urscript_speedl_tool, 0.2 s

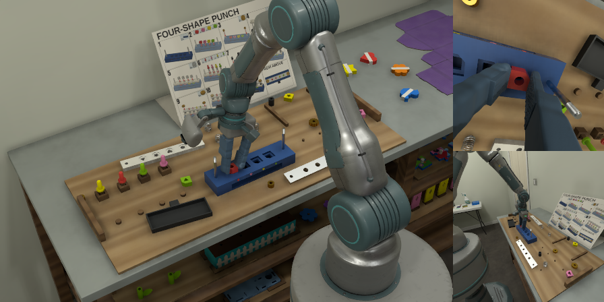R -39 1114 1251, -14 98 -16, -85 -20 -49, 25. Base. Camera 1174, -2 65 76, 100 4 0

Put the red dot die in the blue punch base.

speedl(in_tool([-0.007, -0.003, 0.005, 0.00, 0.00, 0.00]), a=5)
rq_move(254)
set_base([0.000, 0.000, 0.00])
